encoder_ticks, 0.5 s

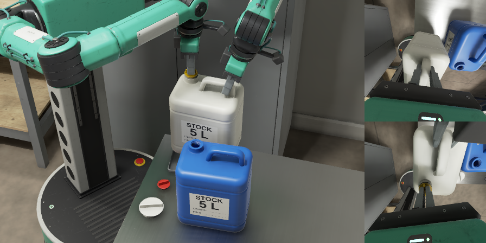R joints 108 3 -88 98 -72 90 -134, 436 123 322, -1 0 -100, 77 -64 -1, 4. L joints 112 40 -104 98 123 -88 -89, 547 165 308, -23 -16 -96, 58 -81 -1, 22. Torso joints 642. Camera 1541 -654 1339, -62 41 -67, 58 82 -3
3272,2077,1050,3165,1229,3077,523,4,3321,2506,867,3168,3444,1046,1039,22,642

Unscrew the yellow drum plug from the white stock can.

3252,2076,1070,3165,1213,3099,329,44,3321,2506,867,3169,3444,1046,1039,0,642
